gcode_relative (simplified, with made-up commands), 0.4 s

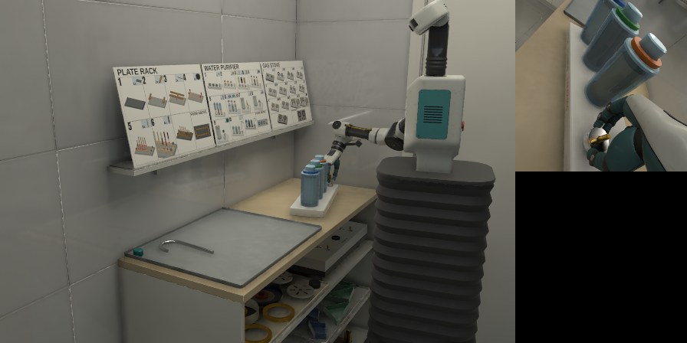R 428 -501 73, 0 0 -100, 46 89 0, 28, tips 16 26 124, 24 69 124, 7 70 124, -10 41 59, -21 40 54. Base. Camera -52 1721 654, 35 -91 -24, -93 -36 0

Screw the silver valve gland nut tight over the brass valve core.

G91 G1 X-1.9 Y0.9 Z-0.2 A-0.3 B0.3 C-33.7 S13.3
M100 (ring) -0.9 0.2 -0.5
M100 (little) 0.1 0.3 -1.2
